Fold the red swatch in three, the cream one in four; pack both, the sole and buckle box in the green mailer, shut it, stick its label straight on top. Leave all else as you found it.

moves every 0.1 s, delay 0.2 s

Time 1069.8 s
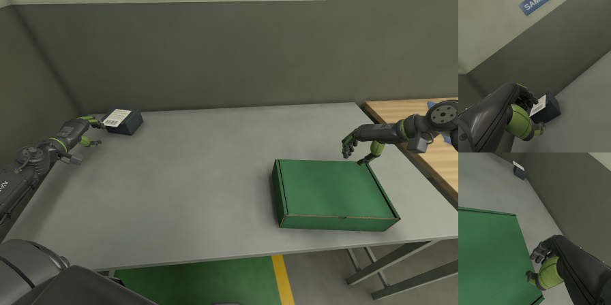C546 R594610351499600502433498574024t515527624i521567625m504566625r487568622l472569609e616568259 L384621385510577563487564424040t515481624i521426625m504426625r488425622l472423610e382591263 E521546

B497525491
B497519494
B498512496
hold
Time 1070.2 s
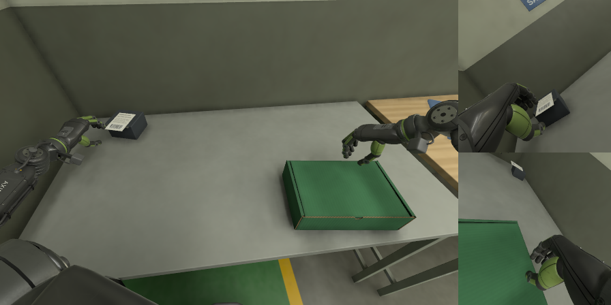C546 R594610351499600502433498574024t515527624i521567625m504566625r487568622l472569609e616568259 L384621385510577563487564424040t515481624i521426625m504426625r488425622l472423610e382591262 E521546

hold
hold
hold
hold
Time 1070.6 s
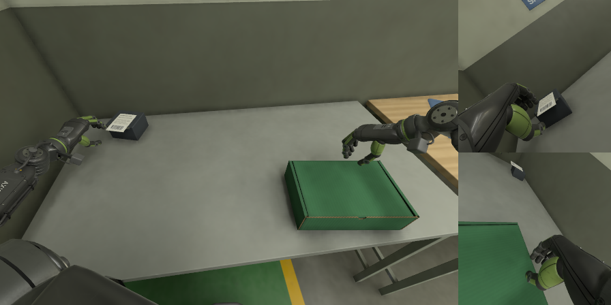C546 R594610351499600502433498574024t515527624i521567625m504566625r487568622l472569609e615568259 L384620385510577563487564424040t515481624i521426625m504426625r488425622l472423610e381591263 E521546

hold
hold
hold
hold
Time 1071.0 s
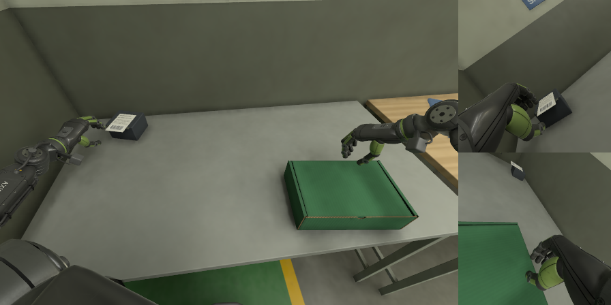C546 R593610351499600502433498574024t515527624i521567625m504566625r487568622l472569609e616568259 L383621385510577563487564424040t515481624i521426625m504426625r488425622l472423610e382591263 E521546

L502500503
R500499499 L502503509
L503507518
L504510523
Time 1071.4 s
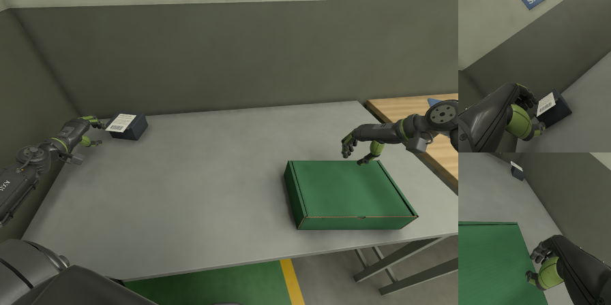C546 R593610351499600502433498574024t515527624i521567625m504566625r487568622l472569609e616568260 L384621387510577563487564424040t515481624i521426625m504426625r488425622l472423610e383592265 E521546

L504510524
L504509520500499499500
L504507518
L503505516
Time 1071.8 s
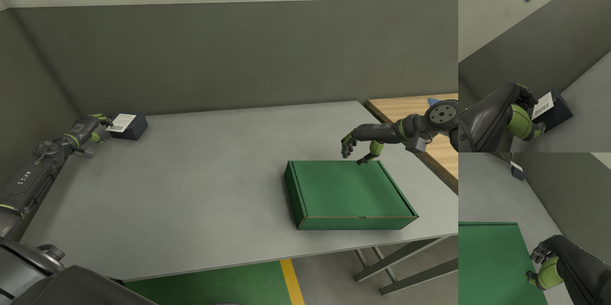C546 R593610351499600502433498574024t515527624i521567625m504566625r487568622l472569609e616568259 L385627398510577563488564424040t515481624i521426625m504426625r488425622l472423610e389596276 E521546

L503502513
L503500511
L503499510
L503498509
